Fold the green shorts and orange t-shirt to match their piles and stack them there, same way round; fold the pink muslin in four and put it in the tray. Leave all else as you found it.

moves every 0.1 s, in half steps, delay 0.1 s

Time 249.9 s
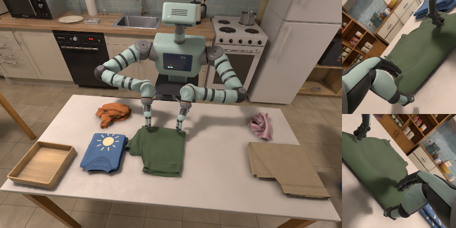C544 R475686420500600491498491400054t513506605i518572605m504573605e406639477 L518686414497600492526509596053t513493604i518427606m503427606e600651445

R502514500 L502514498
R502518498e506508497 L500518498
R502520498 L500520500
R502520500 L502520498
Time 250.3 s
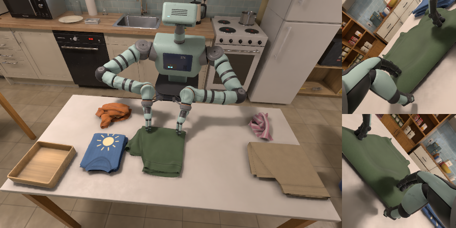C544 R475690419500600491498491400054t513506605i518572605m504573605e407641476 L518690413497600492526509596053t513493604i518427606m503427606e600654446

R500518500 L500518498
R500514500 L500512500
R500510500 L500508500
hold
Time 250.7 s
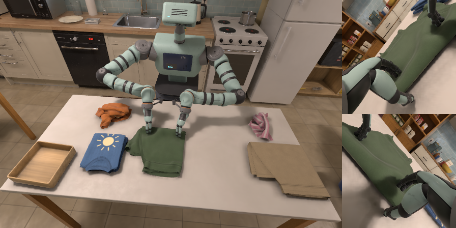C544 R475694419500600491498491400054t513506605i518573605m504573605e408643477 L518694412497600492526509596053t513493604i518427606m503427606e600655447

Lm501500500
hold
Li500500499
Rt500502500i500497500m500497501 Lt500498500i500502500m500502500
R500504500t500505500m500499500 L500500500t500496500i500501500
R500504498t501513499i500492500m500496500 L500500498t500488499i500506500m500504499
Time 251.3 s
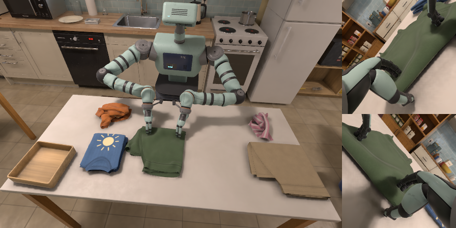C544 R475694418500599490498490401053t513507605i518573605m504572605e408643477 L518694412497600491526509596052t513493604i518428605m504428605e600656447

R500504498t500503500i500495500m500496500 L499498496t500499500i500501500m500501500
R499502496t500507499i500493500m500496500 L499498496t500490499i500508500m500505500
Rt499499500i500498500m500499501 L497500496t499500500i500502500m500502500
R502504498t500502500i500495500m500496501 Lt500497500i500505500m500504500
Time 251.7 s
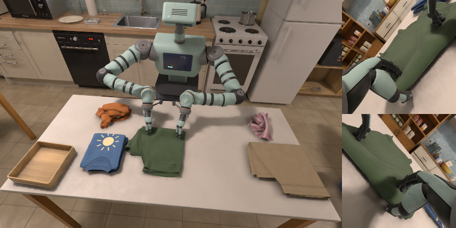C544 R475694417500600490498490401041t513515604i518568605m504568604e408643476 L518694411497600491526509596040t513485604i518432605m503432605e599655447

R502504498i500495500m500496501 L500498498i500502500m500501500
R500504498t500503500i500495500m500496500 L499498496t501486498i500510499m500504500
R500504498i500495500m500496500 L499500496t502473492i499518496m500509498
R500504498t500504500i500495500m500496500 L499500496t503467488i499523494m500512497
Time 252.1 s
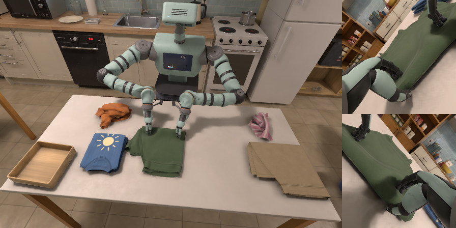C544 R475694416500599490498490401036t513516604i518565605m504565605e408643476 L517694410497600491526509596029t513479604i518437605m503436605e599655446

R500504498m500496501 Lt503474488i499520493m500512497
R500504498t500504500i500495500m500496501 L500500498t502483492i500517494m500510498
R500504498t500504500m500496501 L499500496t501485493
R499504496i500496500m500496500 L499500496t501485493i500518494m501508498
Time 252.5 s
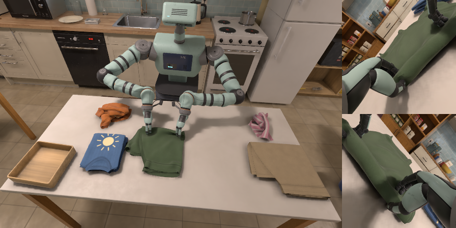C544 R475694415500600490498490401030t513519605i518561605m504561605e409643476 L517694409497600491526509596004t515462599i517446603m503445603e599655446

R499504496t500505500i500495500m500495500 L499500496t501483492i500519494m501508498
R499504496m500495500 L499500496t501482491m500508498
R499506496t499506499i500495500 L499502496t501481490i499519492m500508497
R499506496t499501499i500495500m500495500 L499502494t501480490i498520492m500509497
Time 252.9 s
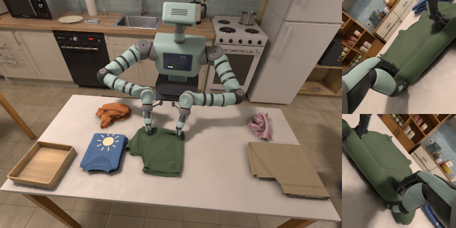C544 R475693414500600490498490400026t513519605i518558605m504557605e409643475 L517694409497600491526509596002t516463600i519447604m504448604e598655446

R499506496i500495500m500495500 L499502494
R499506496i500494500m500495500 L499502494t502480489
R499506496t500502500i500494500m500495500 L499502494t501478488i497520491m500509496
R499506496i500494500m500495500
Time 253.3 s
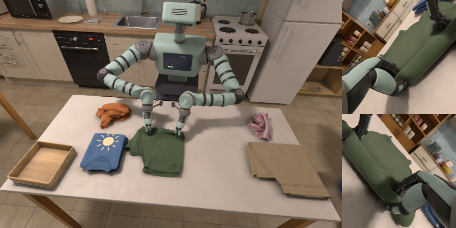C544 R475693413500600490498490400025t513516605i518554606m504553605e409643475 L517694408497600491526509596002t517463601i521449605m504449604e598655446

Rt499503500i500493500m500495500 L500504498
Ri500492499m500495500 Lt500476487i492518492m500510496
Ri500496499m500494500
Rt500516497i499490496m500496498
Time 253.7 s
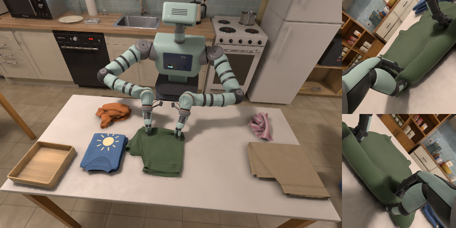C544 R475693413500600490498490400024t513513605i518549607m504550606e409643475 L516694407497600491526509596002t516464601i523450605m504449604e598655446

Rt502530492i499482492m500492496 Li495520491
Rt503540484i498475487m501488493
Ri497479489
Rt503530486m500490495
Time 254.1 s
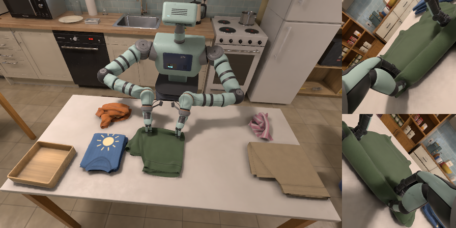C544 R475693413500600490498490400005t514525603i520541603m504546604e409643475 L516694407497600491526509596002t514464601i516449605m503449604e598655446

Rt503528487i497482490
hold
Rt504529487i498480490m501490496
Ri498480490m501489496
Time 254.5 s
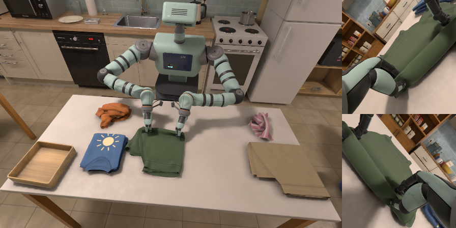C544 R476693413500600491499491400003t513527603i518541604m503545603e410643475 L516694407497600491526509596002t514464601i515449605m503449604e598655446

Rt504530486i498479489
Rt504531485i497479488m502488495 L504502497
R498504500t504533485i497479488 L504498497
R498498500t504533484i497479487 L502494498500500498500
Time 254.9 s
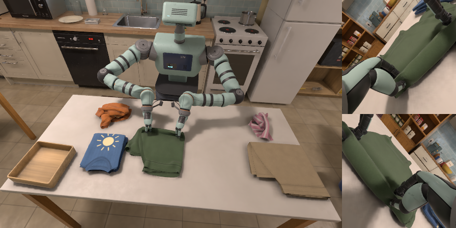C544 R476693413500600491499491400002t513526603i518539604m501543604e410643475 L516693407497600491526509596002t514464602i515449605m503449604e598654446

R498490498t504534484m503489494 L502486498t503476486i501521490
R500480498i496478486m503488494 L502476498
R500472500i496478487 L502470498
R500468500t504534483 L502468498t503475486m500510496e499476492
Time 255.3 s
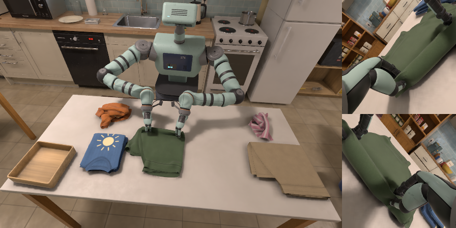C544 R475690412500600491499491400001t513526604i518539604m503542605e409640474 L516690406498600491526509596002t515464602i519449605m504449604e598652445

R500470498t504535483m501487493 L502468500
R500472498 L502472500
R502478500m501487493 L502478500
R502484500 L502484500i497522490
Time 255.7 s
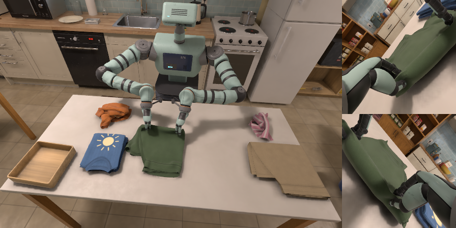C544 R475684411500600491498491400001t513526604i518539604m503542606e409637474 L516684405498600491526509596002t515464602i519449605m503450605e598648443

L500490500
Rt505536482m502486492
Lt502474485m501511495
hold
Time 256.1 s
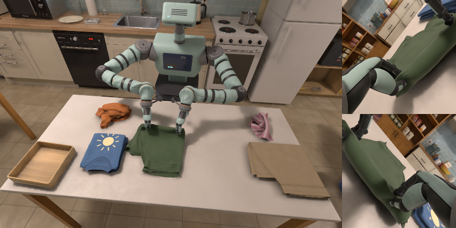C544 R475683411500600491498491400001t513526604i518539604m503541606e409637474 L516683405498600491526509596001t515464602i519449605m503450605e598648443

hold
hold
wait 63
R500488500498502500500 L502488500498500500500
R499478496496502501500 L501478496496500501500
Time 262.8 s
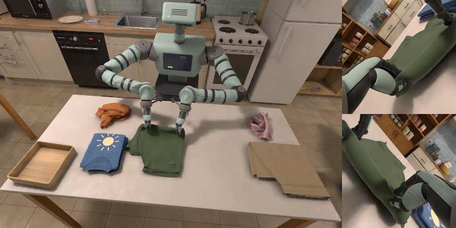C544 R475683411500600491498491400001t513527604i518539605m502541606e409637473 L516682405498600491526509596001t515464602i519449605m503450605e598647443

R499468490494500501500 L499470490494500503500
R498462486490500501500 L498462486492500503500
R497456482490500499500 L500454484490500503500
R497452480488500500500 L499450482488500504500
